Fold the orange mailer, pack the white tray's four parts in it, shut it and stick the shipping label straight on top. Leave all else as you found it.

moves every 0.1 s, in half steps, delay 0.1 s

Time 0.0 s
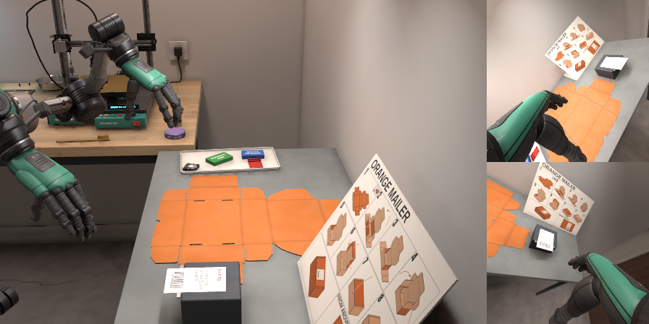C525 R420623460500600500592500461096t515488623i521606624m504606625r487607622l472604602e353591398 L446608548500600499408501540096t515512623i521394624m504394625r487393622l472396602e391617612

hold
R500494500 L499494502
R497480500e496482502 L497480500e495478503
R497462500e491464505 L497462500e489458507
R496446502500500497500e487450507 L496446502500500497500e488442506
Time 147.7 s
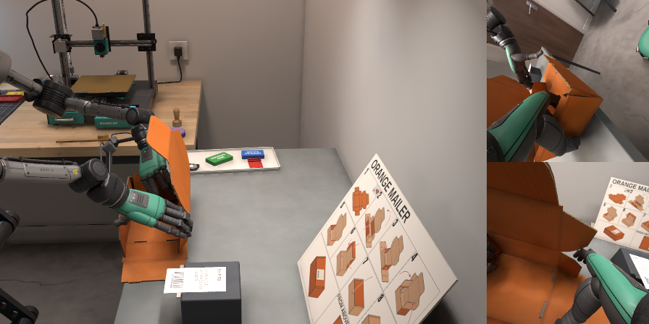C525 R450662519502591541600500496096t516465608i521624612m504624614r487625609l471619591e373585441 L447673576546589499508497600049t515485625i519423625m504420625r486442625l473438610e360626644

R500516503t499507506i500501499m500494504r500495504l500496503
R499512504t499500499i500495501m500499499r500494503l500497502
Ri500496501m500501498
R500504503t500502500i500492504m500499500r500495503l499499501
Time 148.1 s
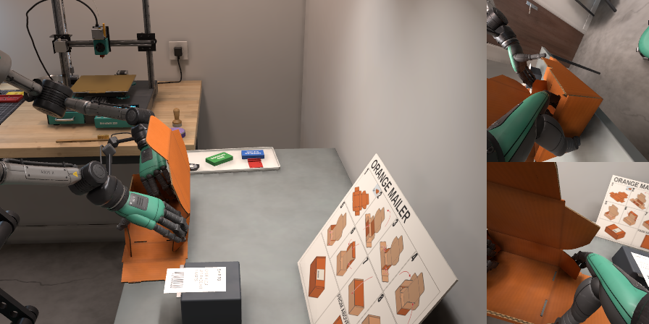C525 R449663519502591540600500496096t515472614i521619616m504615620r487615617l473608600e374586441 L447673576545589499508497600049t515485625i519423625m504420625r486442625l473438610e360626644

Rt501505503i500496503
hold
hold
Rt500504502i500496502m500497502r500498501l500498501
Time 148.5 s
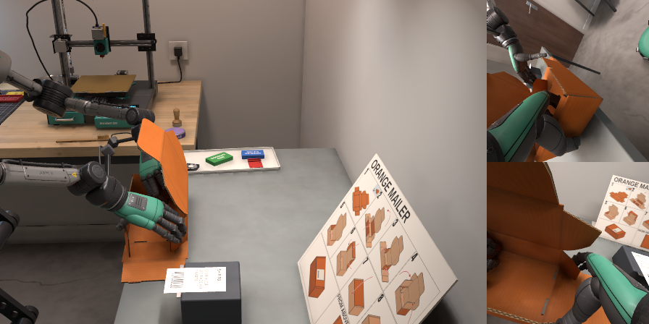C525 R449664520502591540600500496096t515474615i521614620m504614620r487610620l472607601e373586441 L447673576546589499508497600049t515485625i519423625m504420625r486442624l473438610e360626644

Rr500497501
Rt500503502i500495502m500497502r500497501l500498501
Rt501504502i501495502m500497502r500497501l500499501
Rt501505502i501495502m500497501l500499501
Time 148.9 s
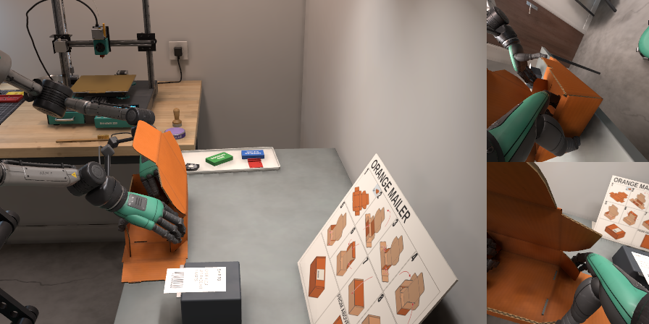C525 R449664520502591540600499496096t515477617i520611621m504610623r487607621l472604602e373586441 L447673576546589499508497600049t515485625i519423625m504420625r486442624l473438610e360626644

Rt501507502i500495502m500496501r500497500l500498501
Rt500507503i500494503l500498501
Rt500508503i500494503m500497501r500498500
Ri500494503m500497502l500499501 L503518505t500498500i502501501m500502500r502507497l500503500
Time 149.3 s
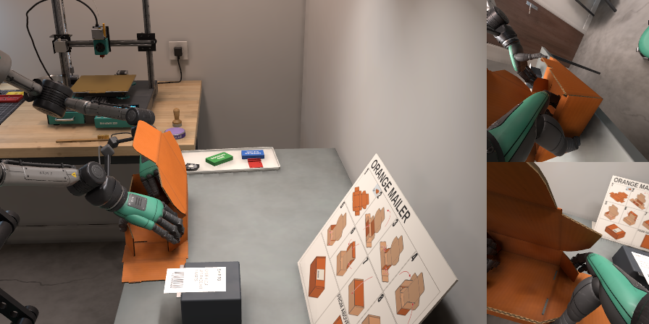C525 R449664520502591541600499496096t515482619i521607623m504606624r488604621l472602603e373586441 L447673576546589499508497600049t515485625i519423625m504420625r486442624l473438610e360626644

Rt500504502i500494503m500496502r500497500l500498501 L503504505i502504501m500505500l500506500
R504504501t500502501i500495502r500496500l500497502 L503490505504498501500l500506500
Rm500498500r500496500 L505486507504496501500i501505500m500505500r500503499l500506500
Rr500497500l500497501 L503486505i500506500m500505500
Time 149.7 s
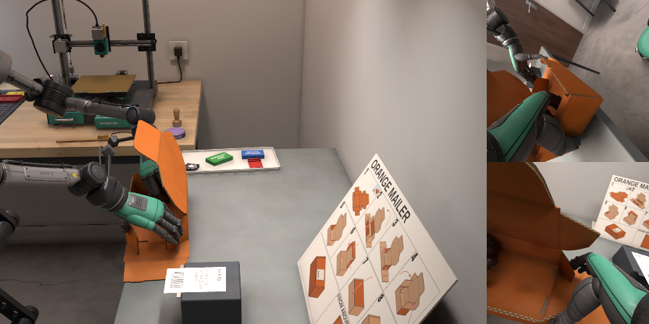C525 R449664520502591540600500496096t515484620i521603625m504602626r488601622l472600604e373586441 L447672577545589500508496600046t516486625i521425626m504424625r488447622l473443610e360626644

Rt501500500 L499494504503498500500i500506500m500505500
Ri500499500 L498498506501496498500i500505500m500505500
Rt500499500 L499502507i500506500m500505500
Rm500501500 L501502506500496500500i500506500m500505500
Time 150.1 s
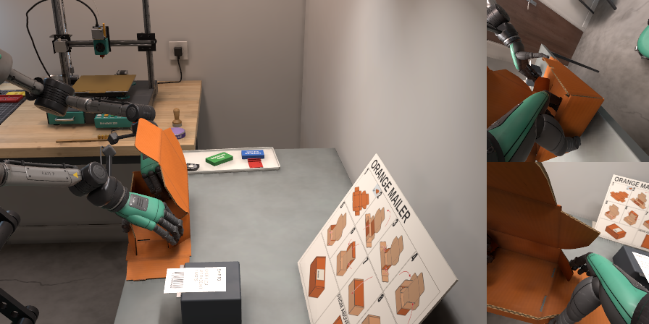C525 R449664520502591540600500496096t516484620i521602625m504602626r488598621l472597606e373586441 L448670578545589503505494600039t516486625i521432626m504430625r487447622l473447610e360625645

Rr500499500 L501502506i500506500m500505500
L501502506500498500500i500506500m500505500
L499502507500496500500i500500499m500505500
L499502507m500505500
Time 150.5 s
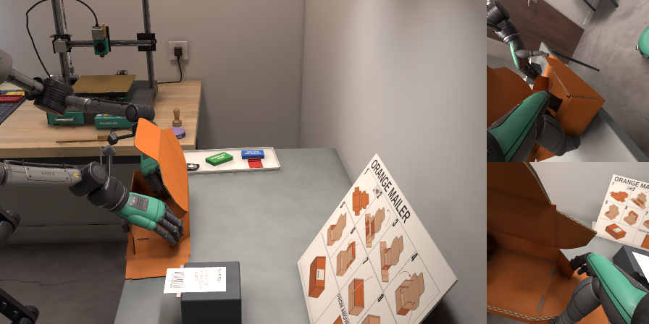C525 R449664520502591540600500496096t516482620i521603625m504602626r488597621l472597605e373586441 L448671579545589503503494600032t515485625i521438626m504438625r487448622l473447610e359625646

L499502507m500505500
L501502506500498500500m500505500
L501502506500496500500i500499501m500503500
L501500506501496498500t501479497i500505499m500503498r500495499l500495500
